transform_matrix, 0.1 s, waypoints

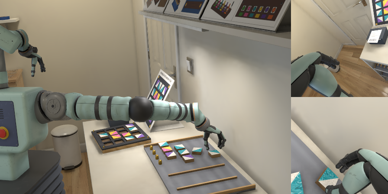R 324 -778 52, 0 0 -100, 46 -89 0, 41, tips 12 12 104, 18 66 106, 3 66 106. L 401 55 379, 0 0 -100, -100 0 0, 81, tips 13 10 103, 18 -89 104, 3 -90 105. Base. Camera -1067 -868 717, 92 25 -29, 24 -97 -8
right matrix: 0.888 0.460 0.000 0.324 0.460 -0.888 0.001 -0.778 0.000 -0.001 -1.000 0.052; gripper: 0.041; thumb: 0.012 0.012 0.104; index: 0.018 0.066 0.106; middle: 0.003 0.066 0.106
left matrix: 0.001 -1.000 -0.005 0.401 -1.000 -0.001 0.003 0.055 -0.003 0.005 -1.000 0.379; gripper: 0.081; thumb: 0.013 0.010 0.103; index: 0.018 -0.089 0.104; middle: 0.003 -0.090 0.105
base: 0.000 0.000 0.000

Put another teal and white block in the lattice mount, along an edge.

right matrix: 0.888 0.461 -0.001 0.324 0.461 -0.888 0.000 -0.778 -0.001 -0.001 -1.000 0.051; gripper: 0.042; thumb: 0.013 0.012 0.104; middle: 0.003 0.066 0.105
left matrix: 0.001 -1.000 -0.001 0.402 -1.000 -0.001 0.001 0.055 -0.001 0.001 -1.000 0.379
